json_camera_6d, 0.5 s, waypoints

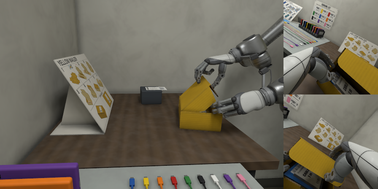R 276 -52 817, -34 89 29, -92 -38 7, 48, tips 13 17 135, 26 80 135, 7 80 135, -11 43 71. L 281 48 709, -61 31 73, 72 -17 67, 15, tips 16 -35 134, 26 -65 135, 7 -67 136, -11 -43 71. Base. Camera 315, 1 -97 -26
{"right": {"position": [0.276, -0.052, 0.817], "rotation": [-0.176, 0.247, -0.953, -0.923, -0.379, 0.072], "gripper": 0.048, "thumb": [0.013, 0.017, 0.135], "index": [0.026, 0.080, 0.135], "middle": [0.007, 0.080, 0.135], "ring": [-0.011, 0.043, 0.071]}, "left": {"position": [0.281, 0.048, 0.709], "rotation": [-0.332, -0.936, 0.120, 0.719, -0.168, 0.675], "gripper": 0.015, "thumb": [0.016, -0.035, 0.134], "index": [0.026, -0.065, 0.135], "middle": [0.007, -0.067, 0.136], "ring": [-0.011, -0.043, 0.071]}, "base": [0.000, 0.000, 0.000]}

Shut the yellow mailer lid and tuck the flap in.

{"right": {"position": [0.260, -0.042, 0.824], "rotation": [-0.176, 0.246, -0.953, -0.971, -0.202, 0.127], "gripper": 0.028, "thumb": [0.014, 0.028, 0.133], "index": [0.026, 0.076, 0.134], "middle": [0.007, 0.077, 0.134], "ring": [-0.011, 0.044, 0.066]}, "left": {"position": [0.279, 0.053, 0.709], "rotation": [-0.341, -0.932, 0.121, 0.717, -0.175, 0.674], "gripper": 0.018, "thumb": [0.016, -0.035, 0.134], "index": [0.027, -0.069, 0.136], "middle": [0.005, -0.070, 0.138], "ring": [-0.011, -0.043, 0.071]}, "base": [0.000, 0.000, 0.000]}
